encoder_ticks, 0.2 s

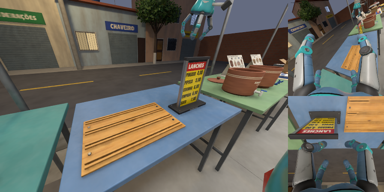R joints 74 103 -58 95 102 -87 -23, 434 -543 399, 27 -4 -96, 78 60 20, 63, tips 0 -38 123, 38 0 123, 0 38 123, -38 0 123. L joints 17 45 2 132 -89 49 -90, 414 177 395, 46 -88 -7, -82 -46 33, 126, tips 0 73 123, 73 0 123, 0 -73 123, -73 0 123. Torso joints 461. Base. Head -37 25. Camera 150 -55 338, 73 -54 -43, -60 -80 0
2890,3217,1391,3128,3203,1058,1781,63,0,-38,123,38,0,123,0,38,123,-38,0,123,2238,2560,2074,3552,1040,2605,1026,126,0,73,123,73,0,123,0,-73,123,-73,0,123,461,0,0,2048,1632,2337

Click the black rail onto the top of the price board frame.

2894,3222,1402,3170,3198,1072,1822,62,0,-39,122,38,0,123,0,38,123,-38,0,123,2238,2560,2073,3552,1040,2605,1027,126,0,73,123,73,0,123,0,-73,123,-73,0,123,461,0,0,2048,1633,2337
